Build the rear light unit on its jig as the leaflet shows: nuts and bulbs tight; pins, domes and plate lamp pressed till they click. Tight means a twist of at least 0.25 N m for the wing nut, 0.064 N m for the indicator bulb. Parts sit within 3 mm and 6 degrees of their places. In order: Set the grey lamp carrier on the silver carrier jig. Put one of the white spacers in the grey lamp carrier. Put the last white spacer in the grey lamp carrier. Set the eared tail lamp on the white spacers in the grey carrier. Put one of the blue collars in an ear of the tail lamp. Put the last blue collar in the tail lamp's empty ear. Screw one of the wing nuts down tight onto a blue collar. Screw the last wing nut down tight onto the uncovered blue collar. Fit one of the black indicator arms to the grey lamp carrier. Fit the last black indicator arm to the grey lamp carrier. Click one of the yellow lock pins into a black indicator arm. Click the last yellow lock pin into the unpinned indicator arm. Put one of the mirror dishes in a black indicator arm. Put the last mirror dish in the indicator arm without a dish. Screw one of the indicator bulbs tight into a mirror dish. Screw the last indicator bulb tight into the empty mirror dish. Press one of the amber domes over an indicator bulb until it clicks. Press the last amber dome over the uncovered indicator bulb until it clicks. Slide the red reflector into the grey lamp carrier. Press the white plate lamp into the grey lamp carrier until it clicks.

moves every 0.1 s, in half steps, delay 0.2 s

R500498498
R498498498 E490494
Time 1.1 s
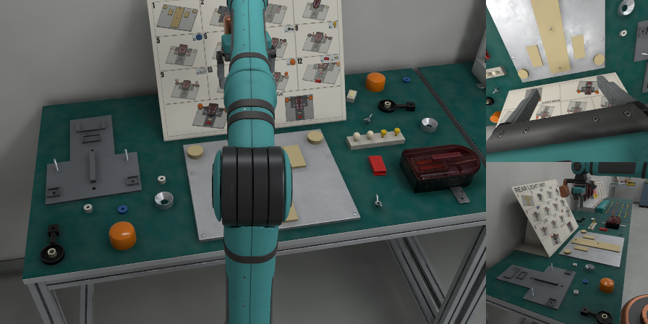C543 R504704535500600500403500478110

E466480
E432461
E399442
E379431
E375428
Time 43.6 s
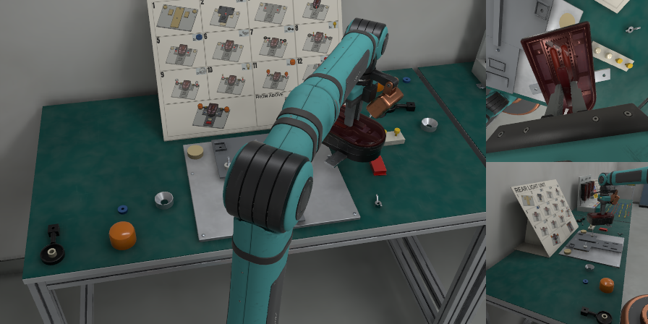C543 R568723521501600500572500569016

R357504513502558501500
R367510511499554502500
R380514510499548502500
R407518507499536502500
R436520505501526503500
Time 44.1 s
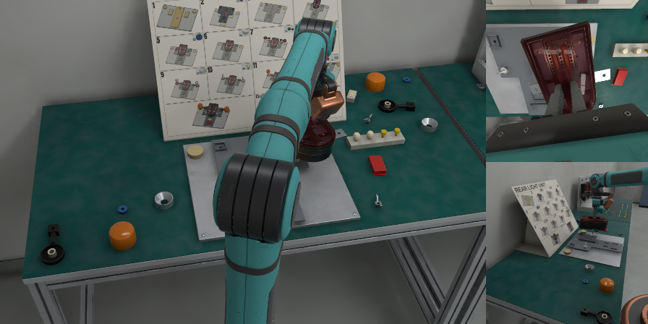C543 R540724524501600500593499536016

R462514503
hold
R492500498500502500500
hold
hold
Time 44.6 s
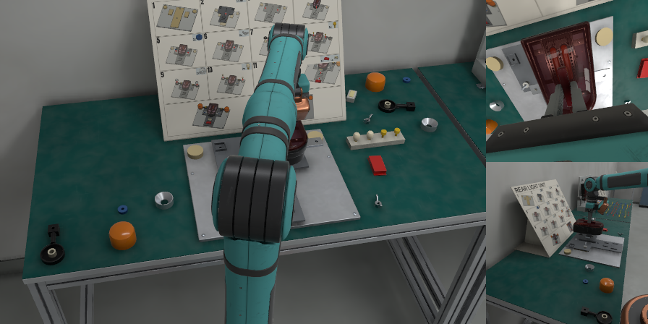C543 R527728526500600500598500519016

hold
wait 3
R481496494
R461496491
R443496487
R438496484
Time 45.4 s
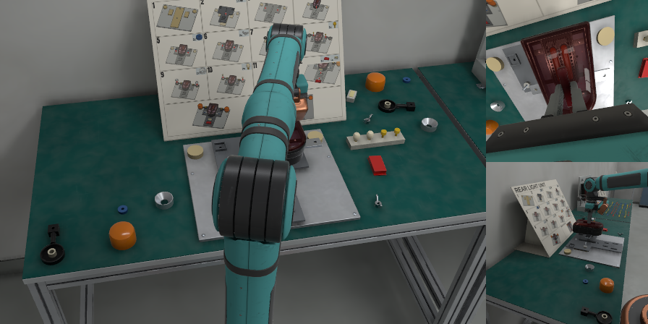C543 R525728525500600500598500519016

R445498488
R461498491
R477502494
R489504496
R494508497
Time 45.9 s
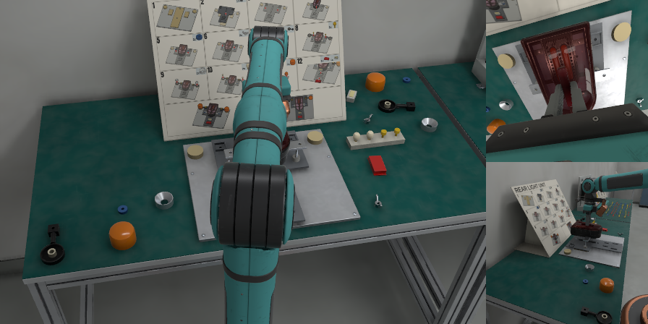C543 R516728524500600500598500519016

R498508498
R498510498
R498510498
hold
hold
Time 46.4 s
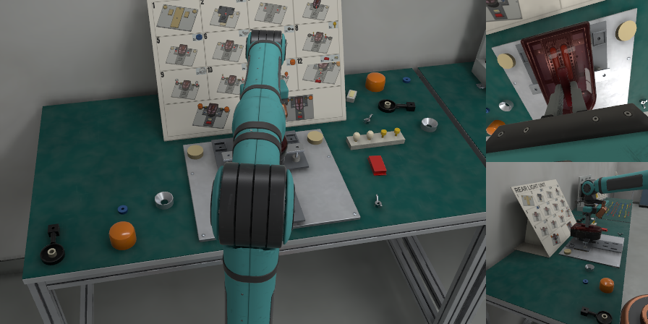C543 R515731523500600500598500519016

R500498498
hold
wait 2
R498508498
R498520498
R498528498
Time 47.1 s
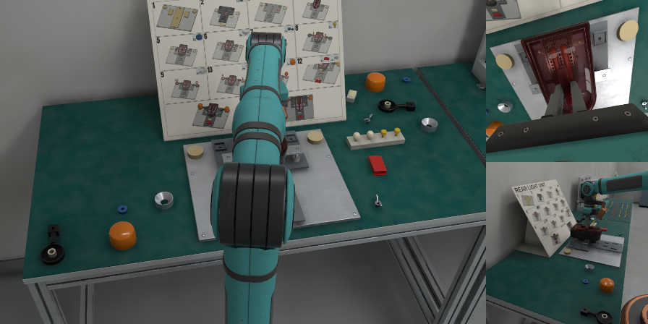C543 R515732523500600500598500519016

R500526498
R500516498
hold
hold
R498498498
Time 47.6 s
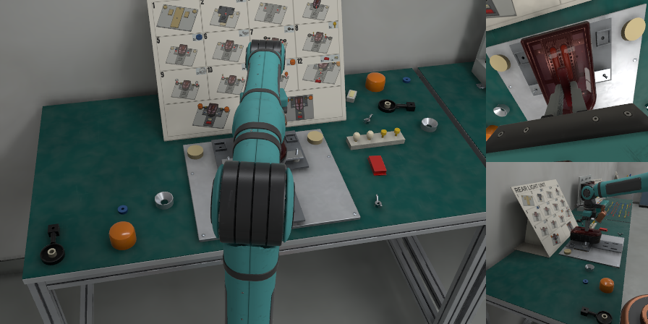C543 R515737523500600500598500519016

hold
hold
R500498498500500500520
hold
hold
hold
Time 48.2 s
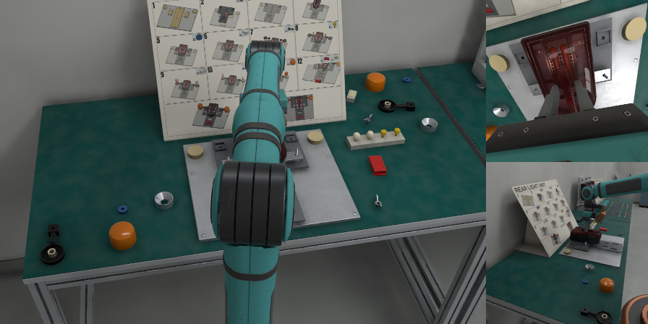C543 R515737523500600500598500519036

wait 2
R496478497500498500500
R491462494500494500500
R474454485500476500500
R452460474502456500506
R421482461502428500500
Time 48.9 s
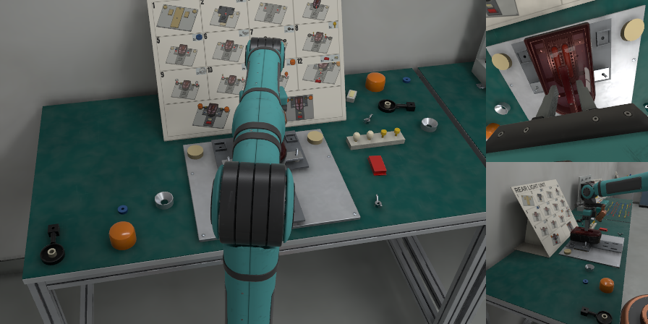C543 R514734523500600500598500520036

R395502448500406500500
R380516440500390500500
R373522436500384500500
R372524436500380500500
R371526436500380500500
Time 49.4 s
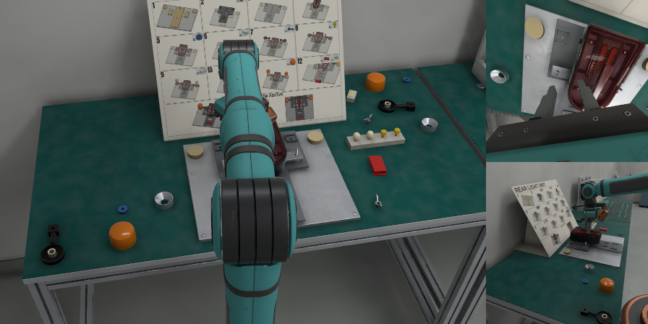C543 R497733515500600500573500568042

R371526436501380502500
R369528434499380503500
R371528435499380502500
R370528434498380502500
R369526435500380502500
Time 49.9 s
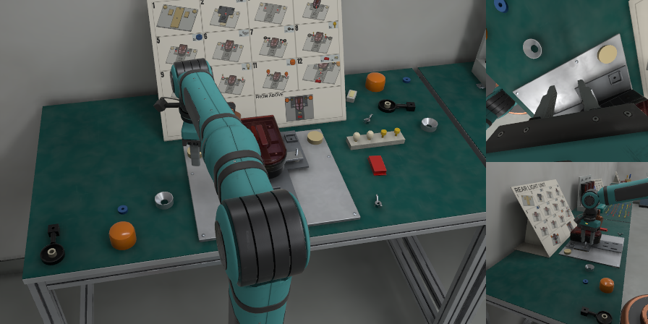C543 R472738503501600500500500600042

R370526436500380502500
R371528437499380502500
R374530437499382502500
R383536441500392503500
R398540448500406503500
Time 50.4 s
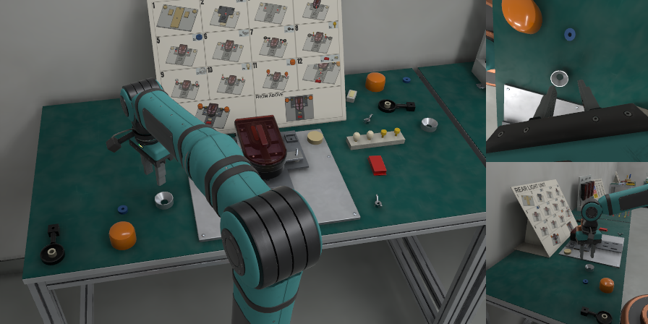C543 R446744491501600500427501568042

R422540459499428503500
R446534473499450503500
R470522484501472502500
hold
hold
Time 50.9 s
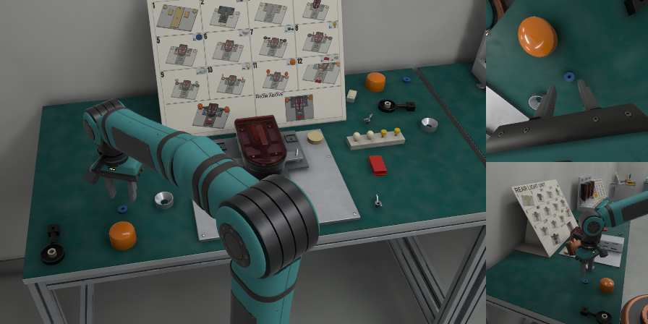C543 R429751482501600500402501520042

R500500498
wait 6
R504496499
hold
hold
hold
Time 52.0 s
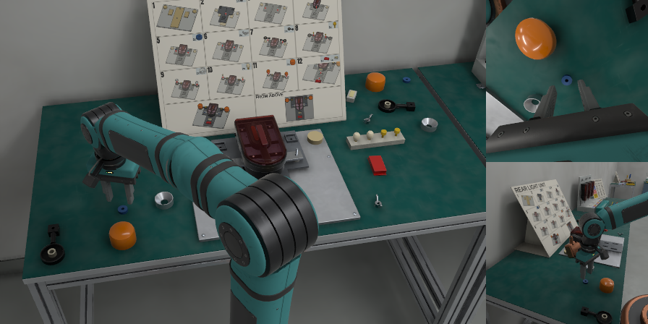C543 R428753482500600500401500516042

hold
R502512500
R500526500
R500540500
R500544500
R502540498
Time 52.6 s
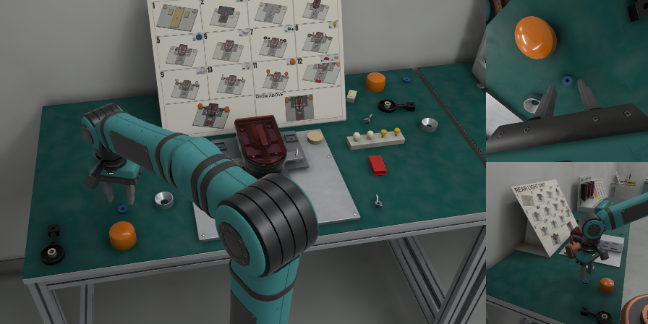C543 R428754482500600500401500516042

R502532498
hold
hold
hold
R502500498500498500479
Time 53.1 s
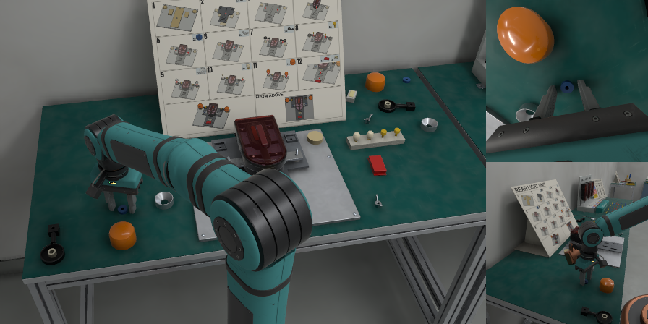C543 R428762482500600500401500516042

hold
R502498500
R502498500500500500497
hold
hold
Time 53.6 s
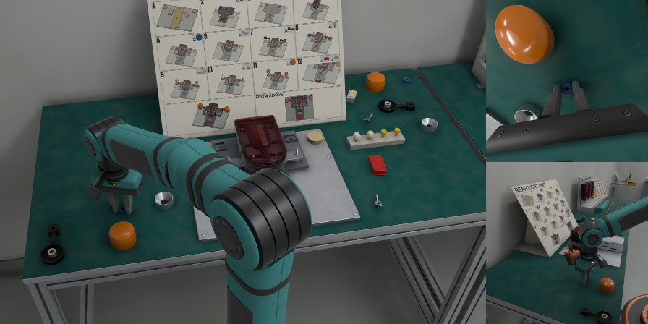C543 R428762482500600500401500516022

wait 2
R504476499
R509452503
R528424512500496500500
R548408523500494500500
R576408535500490500500
R596420547500486500500
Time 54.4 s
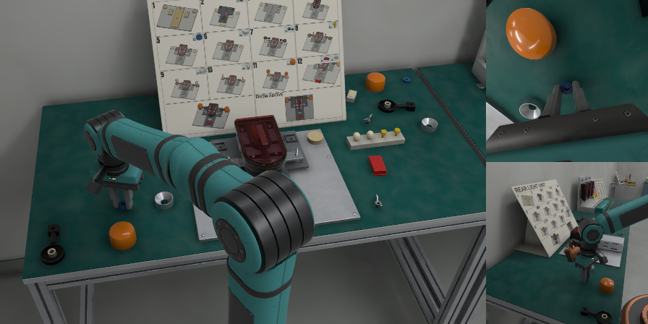C543 R429757483500600500401500515022

R612440554500484500500
R621456557500482500500
R626468559500482500500
R628478562500482498500
R631486563500482498500
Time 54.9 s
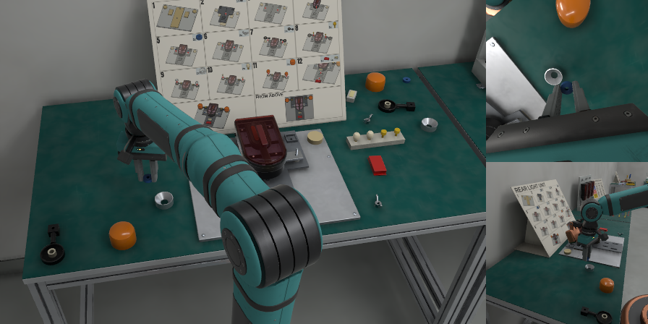C543 R447742491499600500400499506022

R631492562500482498500
R631496561502482498500
R628502560502482498500
R619508557502484498500
R606516551500486498500
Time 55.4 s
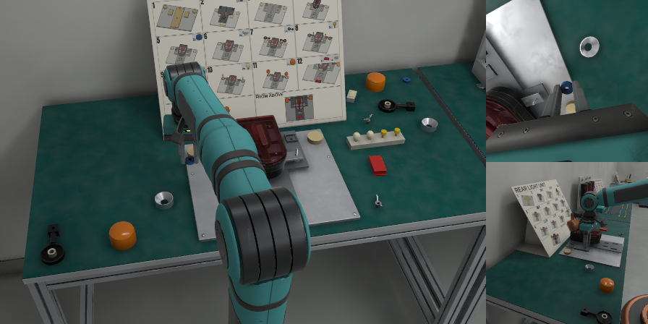C543 R472739504499600499400499494022

R582522539500488498500
R559522528
R534516515
hold
hold
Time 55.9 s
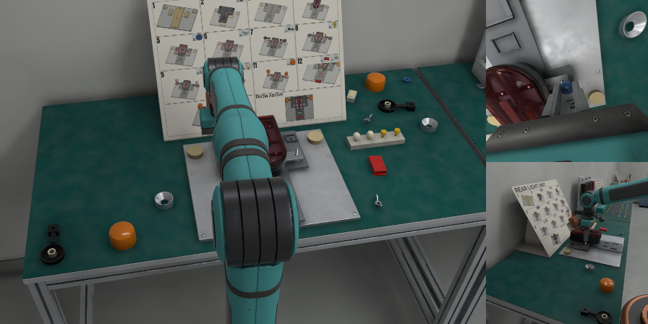C543 R491742513499600499401499485022

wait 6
R498498498
hold
hold
hold
R498506498
R500514498
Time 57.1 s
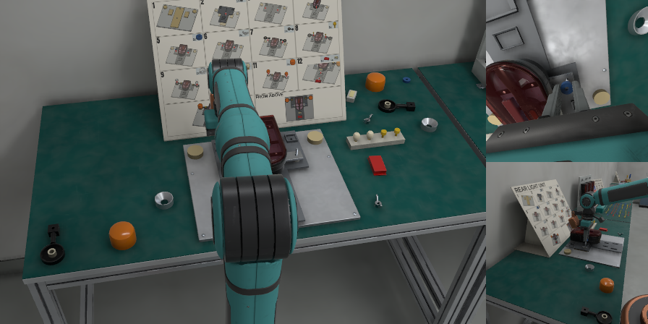C543 R493744514500600499401500484022

R500524500
R500530498
R500534498
R500532498
R500524498502498500500
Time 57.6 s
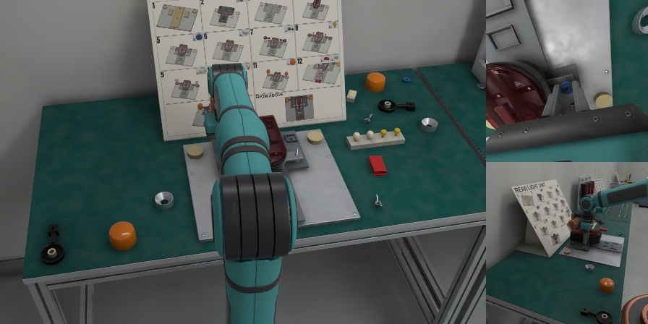C543 R493748514500600499401500484022

hold
hold
hold
hold
R500498500500500500512
hold
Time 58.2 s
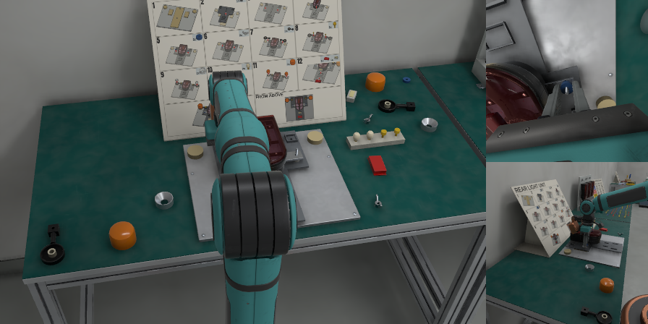C543 R493752514500600500401500483022

hold
hold
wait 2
R499478494
R502454490
R503420484
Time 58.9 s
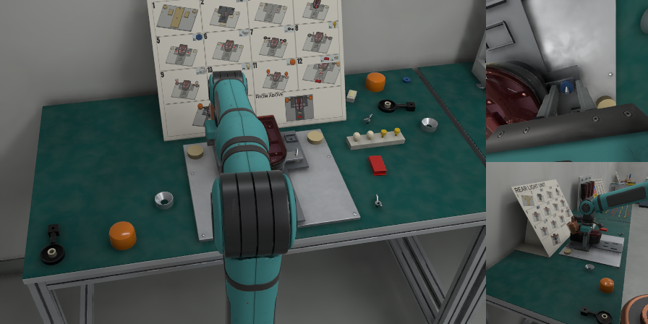C543 R493752515500600500401500483034

R503394480
R504378474
R505372470
R506380463
R507394459
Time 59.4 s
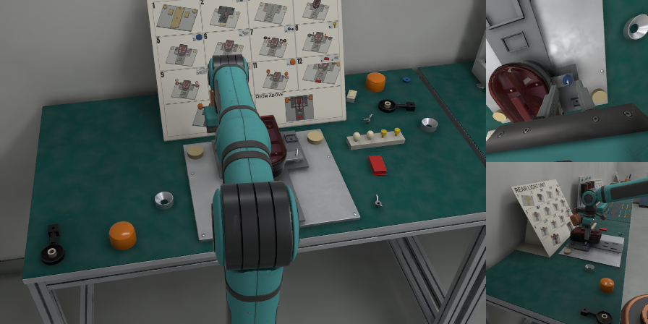C543 R494737512500600500401500483034

R507420461
R505442468
R503468480
R502482488
hold
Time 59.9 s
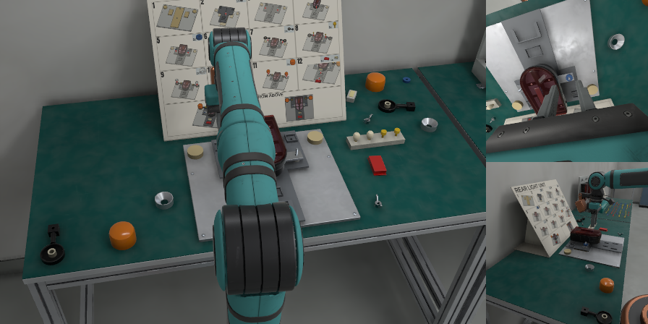C543 R495718505500600500401500483034

hold
hold
hold
B500494500
B499485500
B499473500
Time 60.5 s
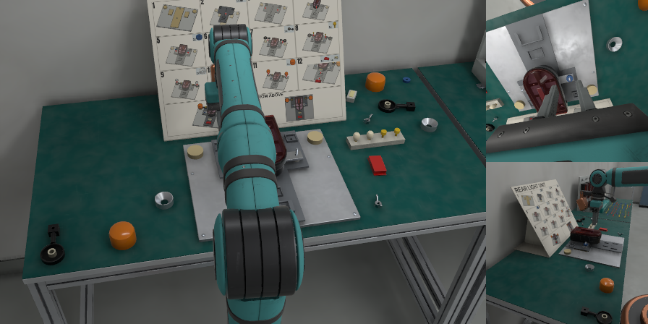C543 R495716504500600500401500483034

B499463500
B498454500
B498446500
B497440500
B497435500
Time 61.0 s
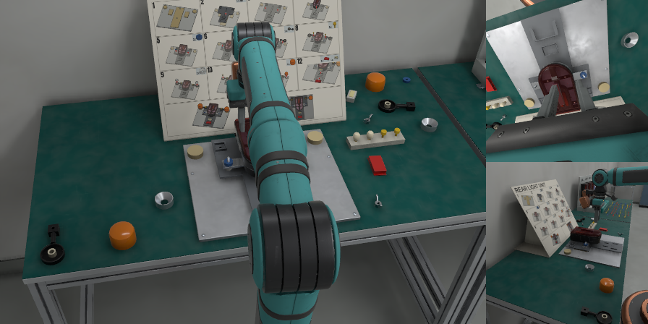C543 R510716507500600500401500483034

B497433500
B498432500
B498434500
B498437500
B498442500
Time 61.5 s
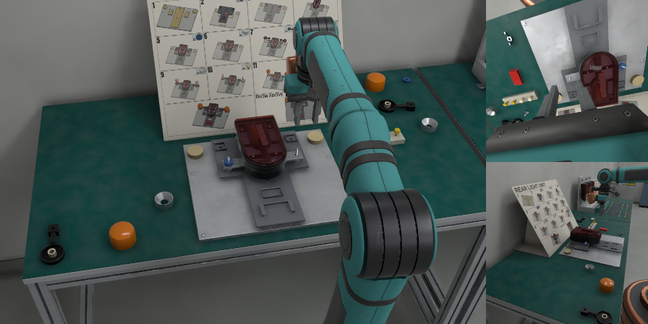C543 R544716513500600500401500483034

B498448500
B498457499
B498466499
B499477500
B500488500
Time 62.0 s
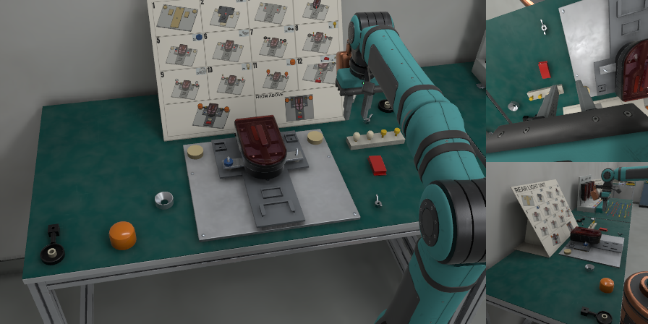C543 R574716519500600500401500484034

hold
R498498498
hold
hold
R511492518500506500500
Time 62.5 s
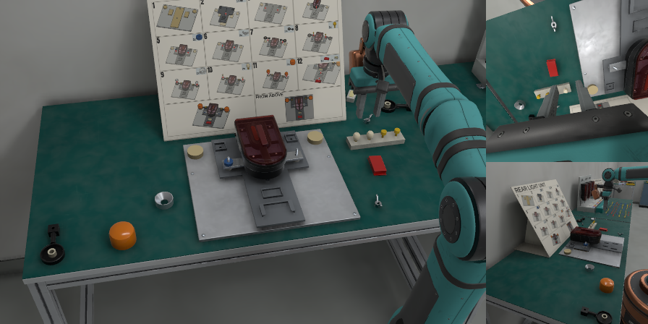C543 R579716520500600500401500484034

R524488540500514500508
R541488575500526500500
R555494601500534500500
R564504617500540500500
R569514626500542500500
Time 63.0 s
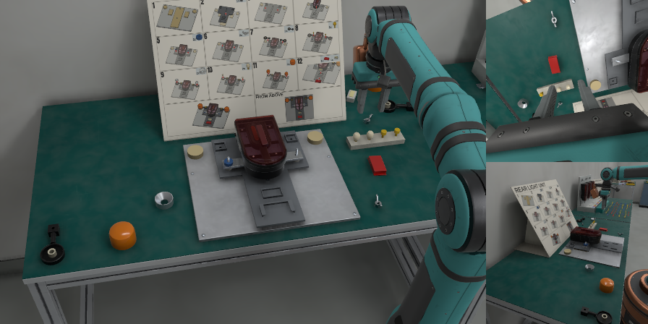C543 R582715525500600500401500490042

R570526626500542500500
R570536626502542498500
R569544623502542498500
R568550622502540498500
R568554620502540500500
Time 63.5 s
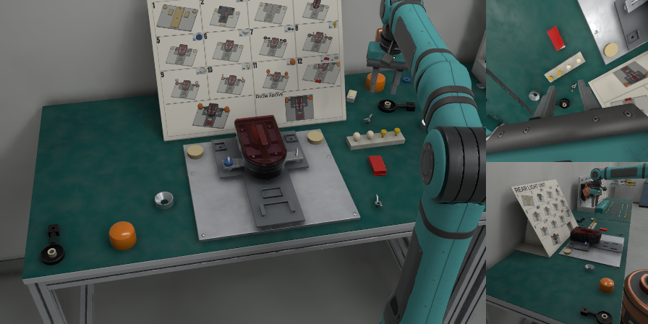C543 R595718549499600499402499518042

R567556620502540499500
R566558621502540499500
R564558621502540499500
R565558620500540500500
R565556620502540499500
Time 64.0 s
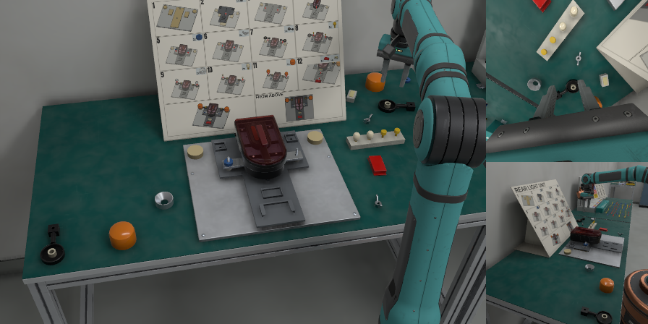C543 R609729574500600500410500544042

R566556619502540499500
R566556620502540499500
R565556620502540499500
R563556618501540499500
R561552612501538499500
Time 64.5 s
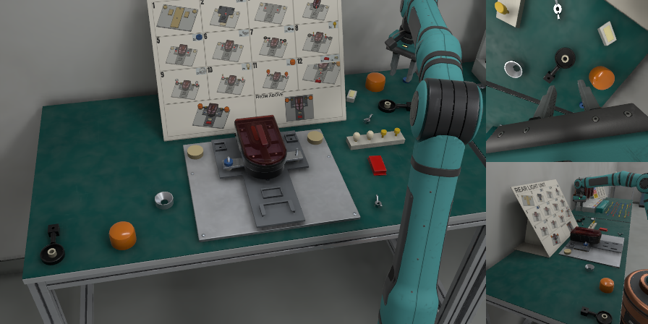C543 R622740598499600500426500567042

R555546600500534500500
R543534581500528500500
R530524557500520500500
R518512534501512498500
hold
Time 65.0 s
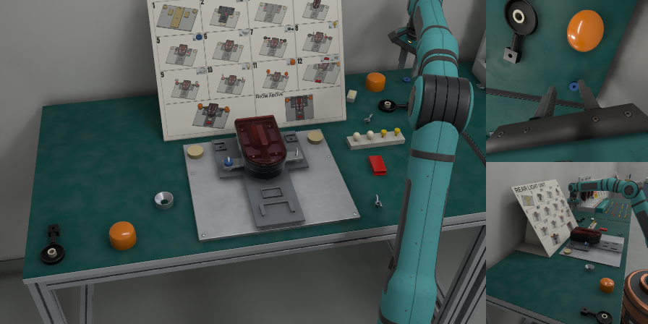C543 R634751619500600500444500583042

hold
R500498500
hold
hold
hold
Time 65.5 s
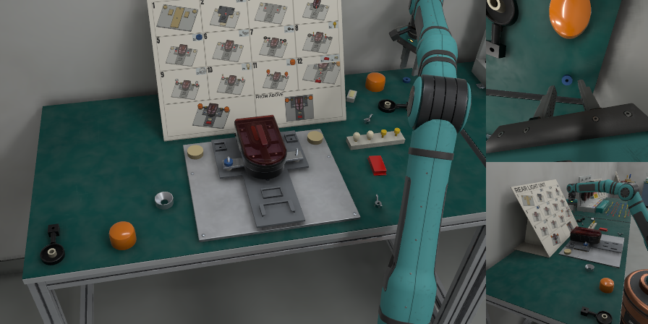C543 R636753624500600500449500586042

hold
hold
hold
R498494496
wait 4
R501510498
R503524499
R503538499
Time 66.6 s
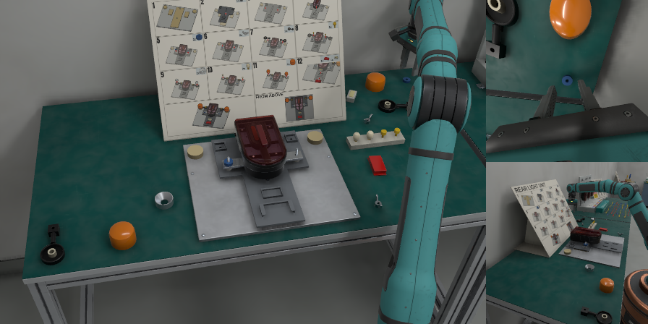C543 R636753624500600500449500586042

R500544500
R498540499
R499530497
R499516497
hold
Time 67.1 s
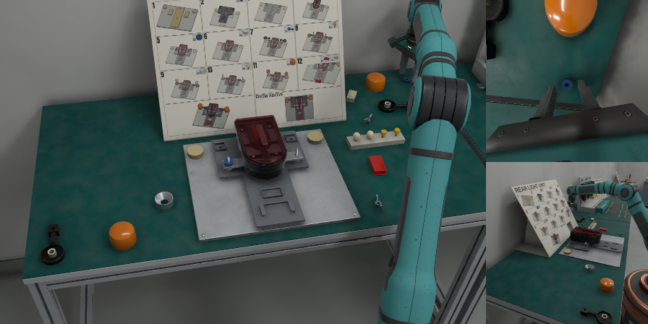C543 R636760624500600500449500586042

hold
R498500499500500500478
hold
hold
R499496497
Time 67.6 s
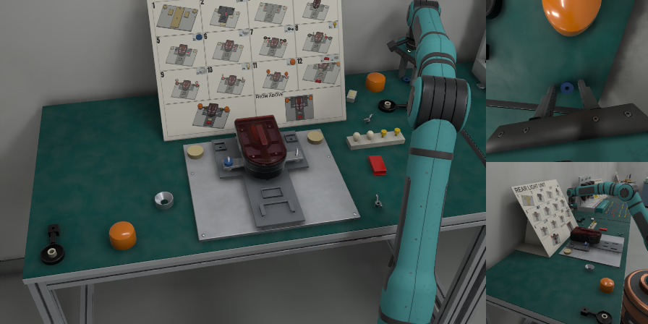C543 R636762624500600500449500586035

hold
R499496497500500500496
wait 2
R496472495
R490446489
R473418472
R454402452
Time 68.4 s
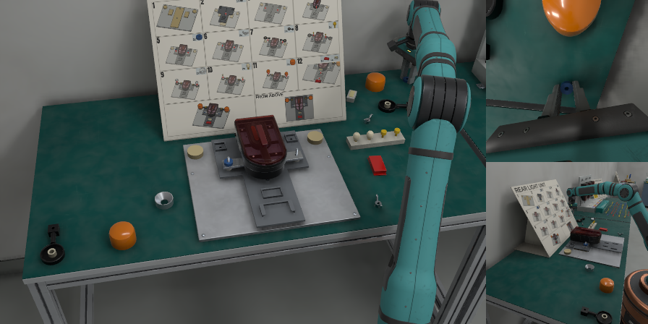C543 R636761624500600500449500586023

R431406428
R415422412
R403446400
R399462393
R396476389
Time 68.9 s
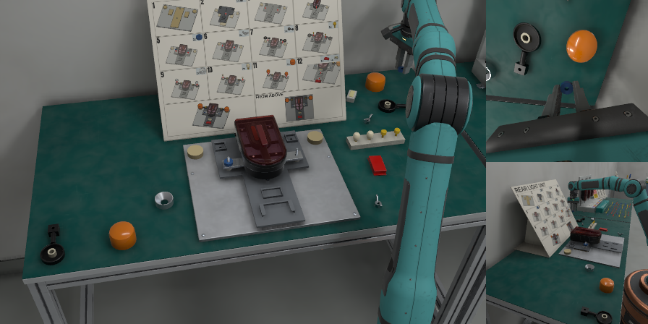C543 R625745613500600500449500586023

R393484387
R393488387
R393490387
R392490389
R395492388
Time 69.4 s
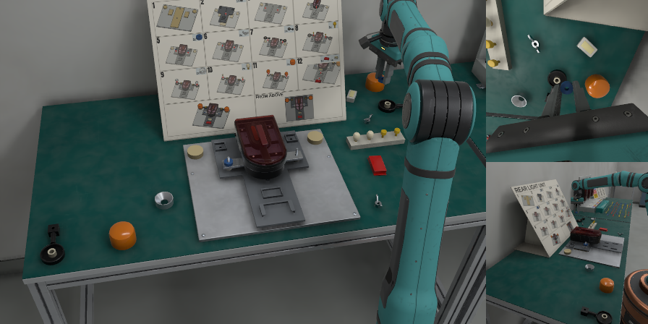C543 R605741591500600500449500586023

R393492387
R394492388
R395492388
R394492388
R393492387
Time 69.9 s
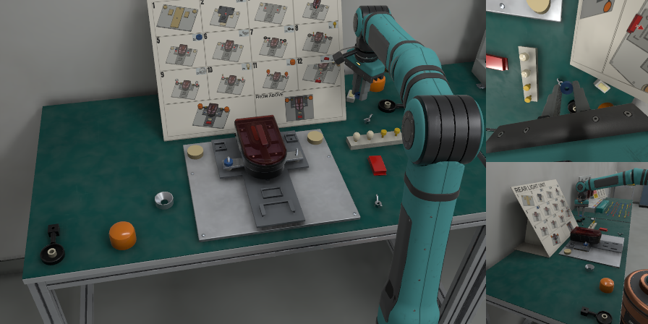C543 R584740570501600500449500586023

R392492389
R393492390
R393494390
R394498388
R396504389
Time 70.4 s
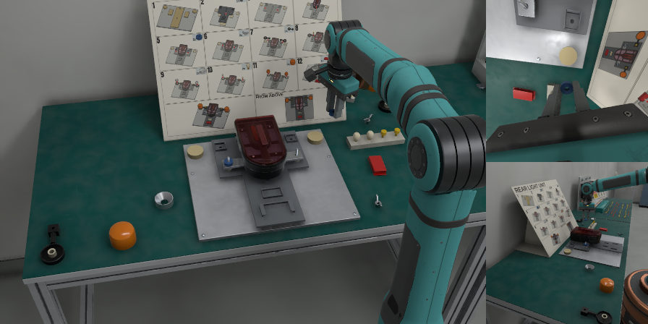C543 R563739548501600500449500586023

R401510397
R411518407
R431522428
R452522448
R472514469
